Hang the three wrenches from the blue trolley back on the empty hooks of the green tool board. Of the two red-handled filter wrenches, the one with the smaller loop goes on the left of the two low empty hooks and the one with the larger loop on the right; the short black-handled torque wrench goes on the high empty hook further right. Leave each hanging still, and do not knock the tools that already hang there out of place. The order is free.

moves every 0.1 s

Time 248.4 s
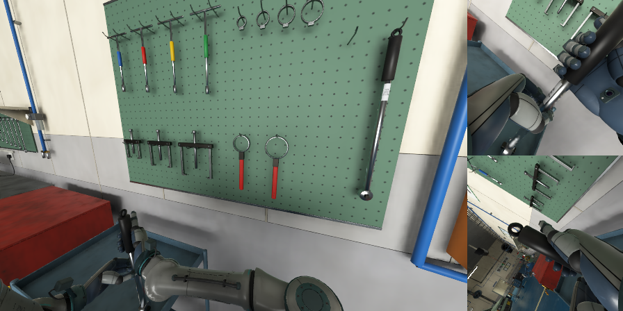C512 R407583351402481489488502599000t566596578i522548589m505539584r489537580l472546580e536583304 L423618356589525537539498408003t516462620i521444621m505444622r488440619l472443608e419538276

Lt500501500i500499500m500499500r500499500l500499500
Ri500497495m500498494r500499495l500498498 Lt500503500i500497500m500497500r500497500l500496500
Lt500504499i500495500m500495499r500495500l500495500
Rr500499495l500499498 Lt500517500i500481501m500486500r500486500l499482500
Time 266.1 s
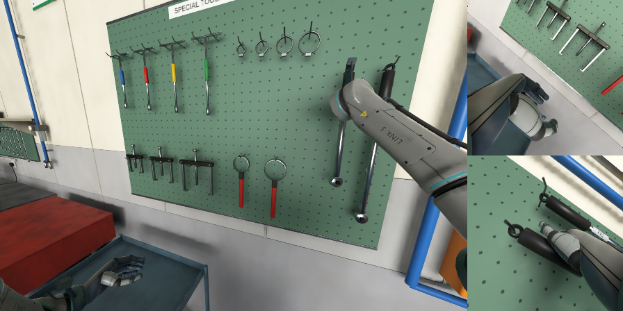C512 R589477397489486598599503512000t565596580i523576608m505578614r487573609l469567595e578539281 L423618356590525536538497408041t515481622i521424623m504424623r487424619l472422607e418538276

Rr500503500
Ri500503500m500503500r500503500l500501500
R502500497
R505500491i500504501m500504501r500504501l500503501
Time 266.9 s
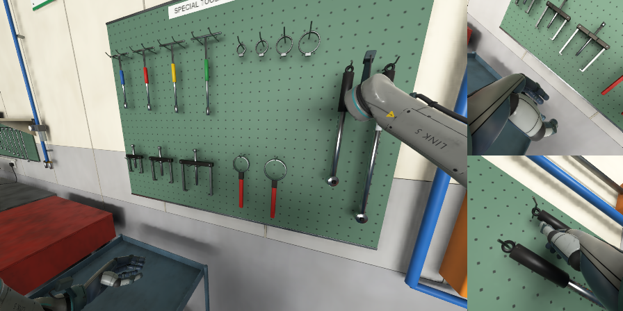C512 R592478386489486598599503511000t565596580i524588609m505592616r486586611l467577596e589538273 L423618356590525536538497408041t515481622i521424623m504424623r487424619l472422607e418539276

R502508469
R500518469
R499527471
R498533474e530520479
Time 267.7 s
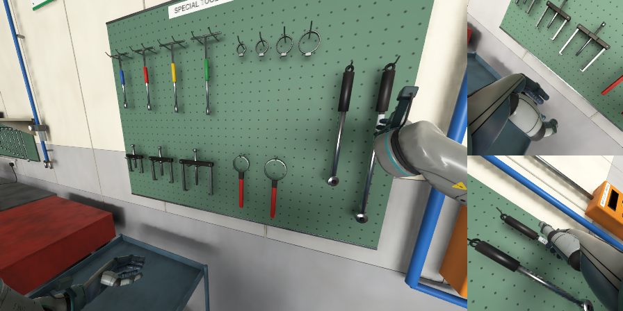C512 R591502361489486598599502511000t565596580i524589609m505593616r486587611l467576596e614554255 L423618356590525536538497408041t515481622i521424623m504424623r487424619l472422607e418538276

R497527482
R498519487e509517496
R499511494e505512500
R500505499499500500500e501504501
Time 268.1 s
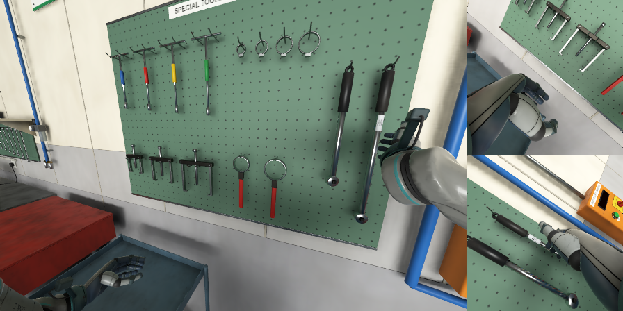C512 R590509356489486598599503511000t565596580i524589609m505593616r486587611l467576596e618562252 L423618356590525536538497408041t515481622i521424623m504424623r487424619l472422607e418538276

hold
hold
hold
hold
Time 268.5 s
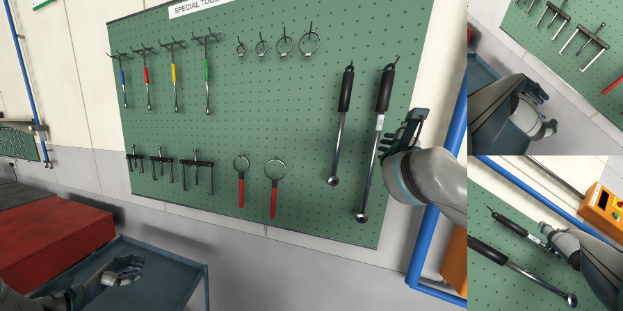C512 R590510356489486598599503511000t565596580i524589609m505593616r486587611l467576596e618562252 L423618356590525536538497408041t515481622i521424623m504424623r487424619l472422607e418538276

R500500501
R501500502
R501500502
hold
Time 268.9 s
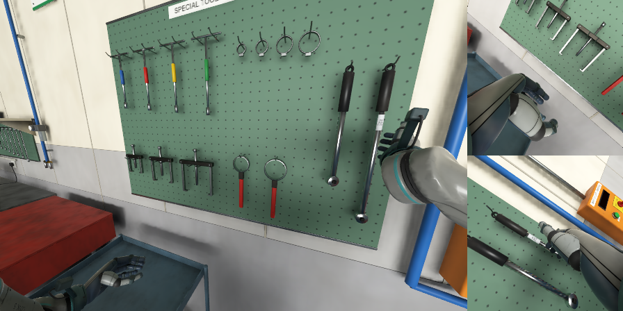C512 R590510357489486598599503512000t565596580i524589609m505593616r486587611l467576596e618562252 L423618356590525536538497408041t515481622i521424623m504424623r487424619l472422607e418538276

hold
hold
hold
hold
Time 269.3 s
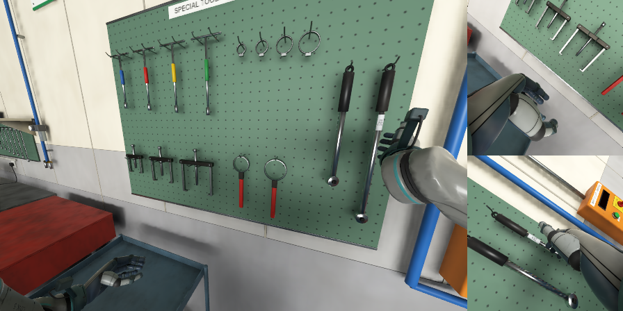C512 R590510357489486598599503511000t565596580i524589609m505593616r486587611l467576596e618562252 L423618356590525536538497408041t515481622i521424623m504424623r487424619l472422607e418538276

hold
hold
hold
hold
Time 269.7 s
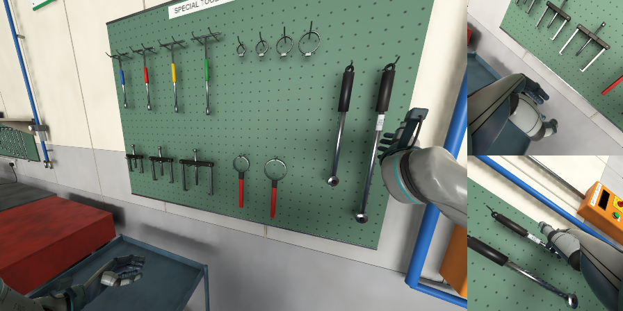C512 R590510357489486598599503511000t565596580i524589609m505593616r486587611l467576596e618562252 L423618356590525536538497408041t515481622i521424623m504424623r487424619l472422607e418538276

done
